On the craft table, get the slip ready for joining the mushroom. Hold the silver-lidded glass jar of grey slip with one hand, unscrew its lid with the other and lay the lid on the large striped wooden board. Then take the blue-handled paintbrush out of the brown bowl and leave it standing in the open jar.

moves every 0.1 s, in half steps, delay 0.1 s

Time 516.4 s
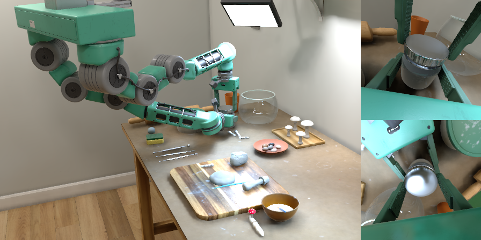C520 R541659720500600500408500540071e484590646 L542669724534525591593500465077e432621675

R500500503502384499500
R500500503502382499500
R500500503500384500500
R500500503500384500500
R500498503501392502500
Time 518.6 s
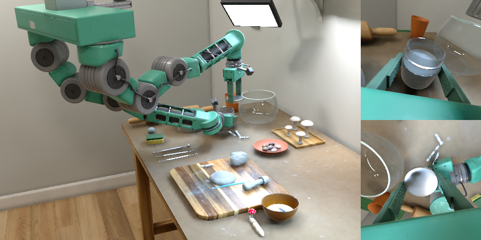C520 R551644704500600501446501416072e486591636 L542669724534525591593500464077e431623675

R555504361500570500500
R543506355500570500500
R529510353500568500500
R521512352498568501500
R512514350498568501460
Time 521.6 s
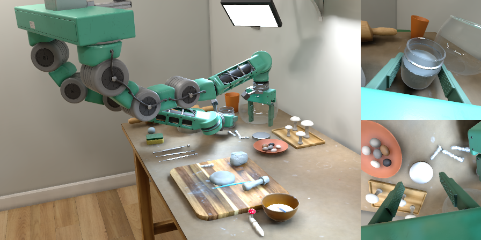C520 R572662679500600500427500568087e495607625 L542669724534525590593500464077e431623675

R500502500500500500500
hold
hold
R501516502500500500491
R503536500
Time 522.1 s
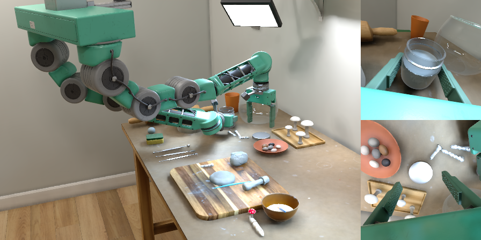C520 R572663679500600500427500568095e495607625 L542669724534525590593500464077e431623675

R501556502
R501562502
R501558502
R501544502
R501522502
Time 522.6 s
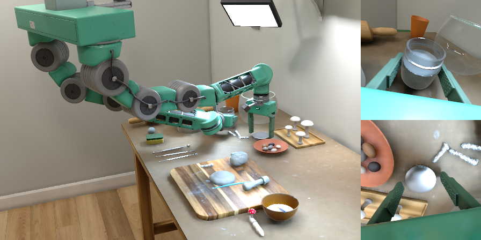C520 R573676680499600500427500568086e495611626 L542669724534525590593500464077e431623675

R500508500
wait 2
R500500500500500500460
R500500500500500500460
R500500500500500500460
hold
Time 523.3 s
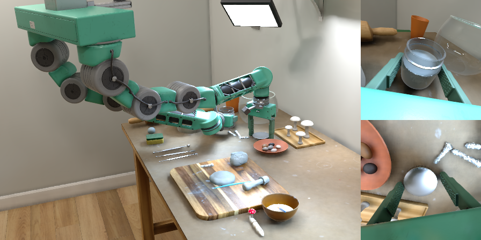C520 R573677680500600500427500568086e495612626 L542669724534525590593500464077e431623675

R500500500500500500460
R500500500500500500460
R500500500500500500490
R501500502500500500490
R501500502500500500490
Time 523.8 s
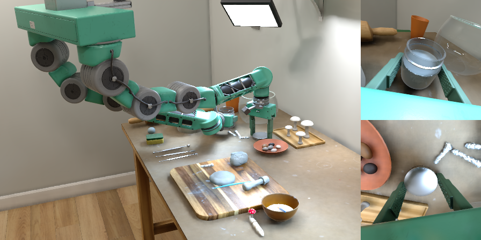C520 R573677680500600500427500568071e495612626 L542669724534525590593500464077e431623675

hold
R500496500
R499478498
R499454496
R498422487500502500500
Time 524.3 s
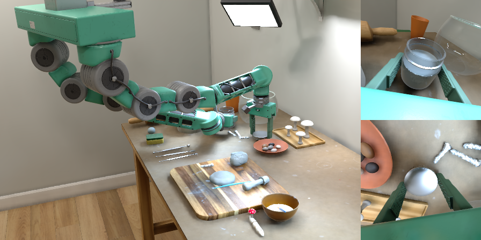C520 R573675680500600500427500568070e495612626 L542669724535525590593500464077e431623675

R494400472500504500500
R490402435500512500500
R488426398498520501500
R483458371498524501500
R483476361498526501500
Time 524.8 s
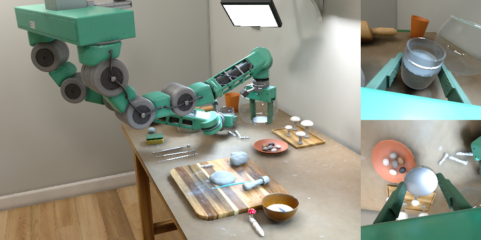C520 R571655665501600501433500575070e492611619 L542669724535525590593500464077e431623675

R484492359500528503500
R484496356500528503500
R481498355498528501500e457512435 Le500502500
R478500358498528501500
R472500360498528501500
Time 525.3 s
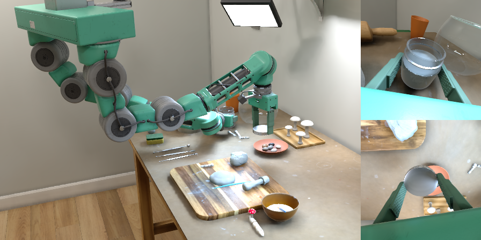C520 R566652631501600501452500588070e482618602 L542669724535525590593500464077e431623675

R467502359500526503500
R459500359498526501500
R455502362498528501500
R445504367498528501500e442516461
R436506371498526501500e439518467
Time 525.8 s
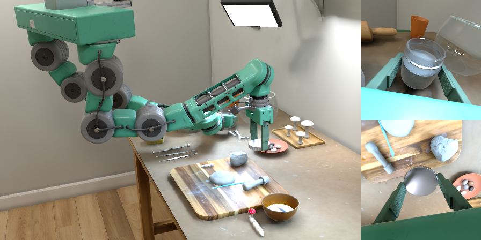C520 R557652597501600500473500596070e470621589 L542669724535525590593500464077e431623675

R427506375498524501500e434520474
R419508378500524503500e433518479 Le502494499
R415510383500524503500
R413516387500524503500
R416538395498524501500
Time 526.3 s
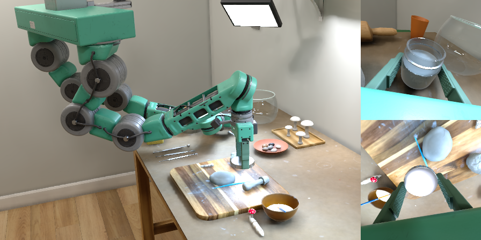C520 R539653568501600500494500600070e454626583 L542669724535525590593500464077e431623675

R425560406498520501500
R447582434498514501500
R471586464498508501500
R491572487
R498548497500502500500
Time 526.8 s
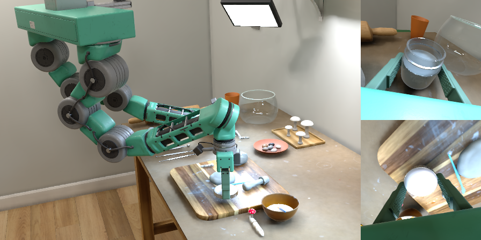C520 R525670552500600500506500600070e442635584 L542669724535525590593500464077e431623675

R502524499
hold
hold
hold
R500500500
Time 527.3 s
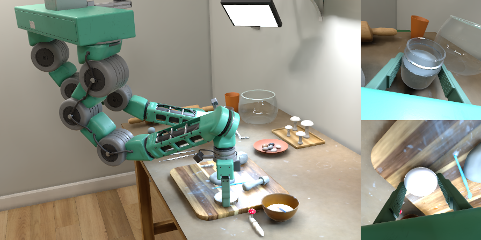C520 R525673551500600500507500600070e441638584 L542669724535525590593500464077e431622675

hold
hold
hold
R500500500500500500515
hold
hold
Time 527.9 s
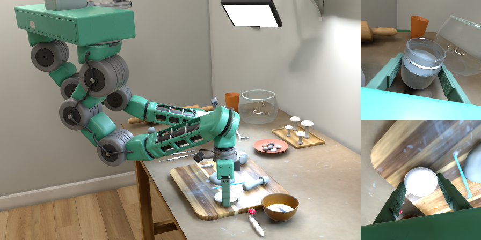C520 R525673551500600500507500600070e441638584 L542669724535525590593500464077e431623675

hold
hold
hold
hold
hold
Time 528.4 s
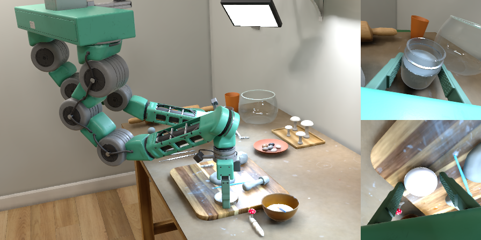C520 R525673551500600500507500600086e441638584 L542669724535525590593500464077e431623675

R500498500
R499478498
R500452497500502500500
R511422485503516500500
R526404464508534501500
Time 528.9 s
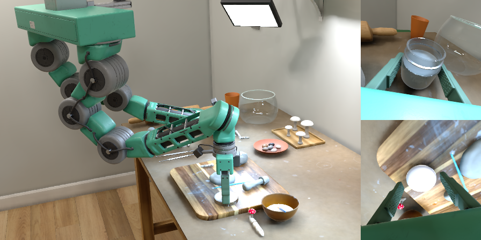C520 R526668551500600500508500600086e442636584 L542669724535525590593500464077e431623675

R546410437514560502500
R562436418518578504500
R565462413520586508500
R565472413520586508500
R562482415520582510500
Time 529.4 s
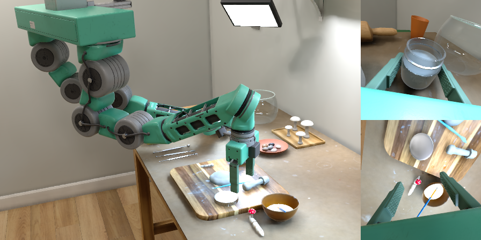C520 R538651534500599514561489579086e459620573 L542669724535525590593500464077e431623675

R560488417518580514500e576460425
R560494419516578515500e572458425
R561500421517576517500e569458425
R560508422517572517500e565464426
R551510434515562517500
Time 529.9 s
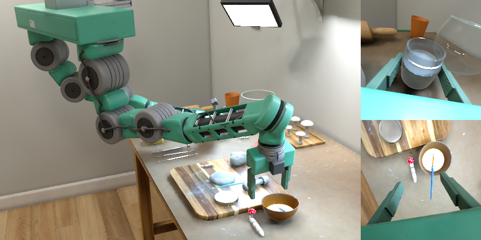C520 R552649515501596529597492523086e477608555 L542669724534525590593500464077e431622675

R540510449511548515500
R525510470506530508500
R512508486
hold
hold
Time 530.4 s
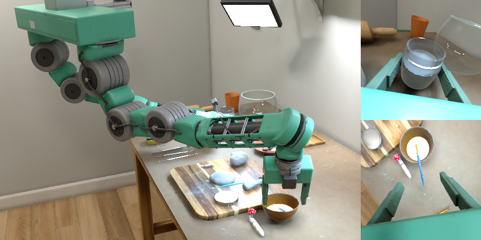C520 R559650505502593535600500493086e487604544 L542669724534525591593500464077e431622675

hold
hold
R501516509500500500460
R503536518500500500460
R504558526498498501460
